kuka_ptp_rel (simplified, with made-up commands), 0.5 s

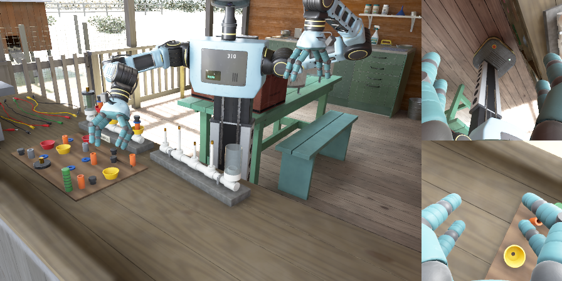R joints 77 42 -72 88 -125 68 -48, 665 -197 1065, 62 6 -78, 9 -100 0, 67, tips 18 -42 131, 19 42 131, -19 42 131, -19 -43 131. L joints 160 72 -124 111 -59 115 -11, 349 340 1254, 0 0 -100, 64 -77 0, 112, tips 19 66 131, 19 -66 131, -19 -66 131, -19 66 131. Torso joints 752. Base. Camera 1413 355 1465, -88 -27 -40, -31 95 3

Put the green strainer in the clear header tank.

R: PTP_REL {A1 -2.44, A2 1.78, A3 0.52, A4 -13.73, A5 -0.68, A6 -7.46, A7 -3.58}
R: GRIP(67.6)
